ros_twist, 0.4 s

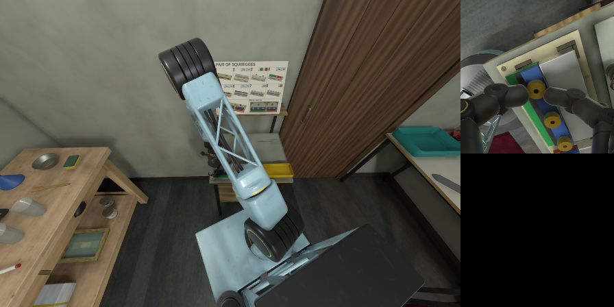R 560 7 49, 0 0 -100, 63 -78 0, 17, tips 0 -22 158, 30 95 176, 0 18 161, -30 94 176. Camera 9 170 936, 57 -27 -78, -43 -90 0

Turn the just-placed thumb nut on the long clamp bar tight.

twist: {linear: {x: 0.000, y: 0.001, z: 0.000}, angular: {x: 0.00, y: 0.00, z: 0.00}}
gripper: {position: 0.017}
thumb: {thumb_x: 0.000, thumb_y: -0.018, thumb_z: 0.008}
index: {index_x: 0.000, index_y: 0.000, index_z: 0.000}
middle: {middle_x: 0.000, middle_y: 0.028, middle_z: 0.014}
ring: {ring_x: 0.000, ring_y: 0.000, ring_z: 0.000}
